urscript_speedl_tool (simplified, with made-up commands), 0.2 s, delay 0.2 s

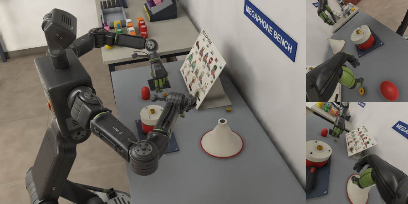R 54 961 1217, 6 98 20, 33 -21 92, 19, tips 15 30 124, 24 64 125, 6 64 125, -10 40 66, -21 39 59. L -67 1062 1571, -2 100 -1, -29 0 96, 42, tips 15 -18 124, 24 -75 126, 6 -75 125, -10 -40 66, -21 -39 59. Base. Camera 1163, -5 59 80, 100 8 0

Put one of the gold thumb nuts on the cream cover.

right: speedl(in_tool([0.000, 0.000, 0.000, 0.00, 0.00, 0.00]), a=5)
right: rq_move(203)
right: set_thumb([0.000, 0.000, 0.000])
right: set_index([0.000, 0.000, 0.000])
right: set_middle([0.000, 0.000, 0.000])
right: set_ring([0.000, 0.000, 0.000])
right: set_little([0.000, 0.000, 0.000])
left: speedl(in_tool([-0.093, 0.036, 0.116, 0.04, -0.03, -0.57]), a=5)
left: rq_move(144)
left: set_thumb([0.000, 0.000, 0.000])
left: set_index([0.000, 0.000, 0.000])
left: set_middle([0.000, 0.000, 0.000])
left: set_ring([0.000, 0.000, 0.000])
left: set_little([0.000, 0.000, 0.000])
set_base([0.000, 0.000, 0.00])
